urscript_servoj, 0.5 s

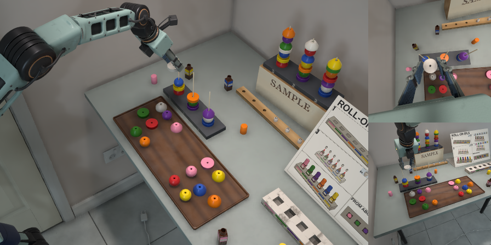R joints 1 53 22 60 -29 42 19, 797 123 209, 48 5 -87, 10 -99 0, 43. Torso joints 373. Camera 197 -749 1091, 39 53 -75, 80 -60 -1
servoj([0.0192, 0.9234, 0.3917, 1.0442, -0.5041, 0.7416, 0.3347])
rq_move(176)
set_torso([0.373])

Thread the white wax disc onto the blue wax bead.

servoj([-0.0852, 1.0954, 0.4055, 0.6265, -0.4914, 0.9552, 0.2556])
rq_move(184)
